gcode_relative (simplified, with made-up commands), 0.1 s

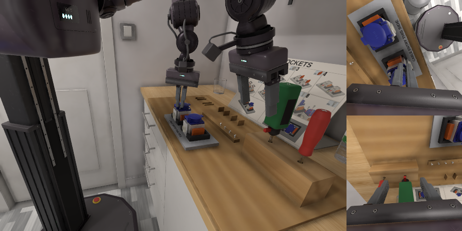R 628 -78 193, 30 16 -94, -49 87 0, 70. L 424 109 102, -4 0 -100, -100 0 4, 6. Base. Camera 512 -476 317, -17 90 -41, 98 21 5

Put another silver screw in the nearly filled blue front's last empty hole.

T2 G91 G1 X0.4 Y0.1 Z-1.1 A0.0 B0.0 C0.0 S0.1
